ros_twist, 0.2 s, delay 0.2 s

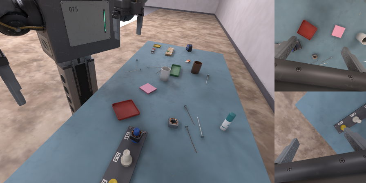R 486 -404 336, 0 0 -100, 0 100 0, 110. L 308 71 336, 0 0 -100, 0 100 0, 110. Base. Camera 744 -339 496, -53 60 -61, 71 70 7

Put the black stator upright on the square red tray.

right_twist: {linear: {x: 0.000, y: 0.000, z: 0.000}, angular: {x: 0.00, y: 0.00, z: 0.00}}
right_gripper: {position: 0.110}
left_twist: {linear: {x: 0.059, y: -0.039, z: -0.048}, angular: {x: -0.01, y: -0.01, z: 0.09}}
left_gripper: {position: 0.100}
cmd_vel: {linear: {x: 0.000, y: 0.000}, angular: {z: 0.00}}
